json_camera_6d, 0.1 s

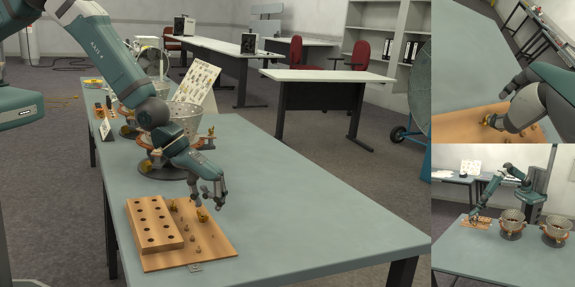R -17 137 875, 5 92 38, 90 12 -42, 19, tips 15 23 124, 16 71 125, 6 44 74. Base. Camera 459, 5 -94 -32
{"arm": {"position": [-0.017, 0.137, 0.875], "rotation": [0.430, -0.366, 0.826, 0.901, 0.123, -0.415], "gripper": 0.019, "thumb": [0.015, 0.023, 0.124], "index": [0.016, 0.071, 0.125], "middle": [0.006, 0.044, 0.074]}, "base": [0.000, 0.000, 0.000]}

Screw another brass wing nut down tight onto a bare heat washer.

{"arm": {"position": [-0.008, 0.149, 0.888], "rotation": [0.416, -0.369, 0.831, 0.908, 0.117, -0.403], "gripper": 0.020, "thumb": [0.015, 0.023, 0.124], "index": [0.015, 0.071, 0.125], "middle": [0.006, 0.044, 0.074]}, "base": [0.000, 0.000, 0.000]}
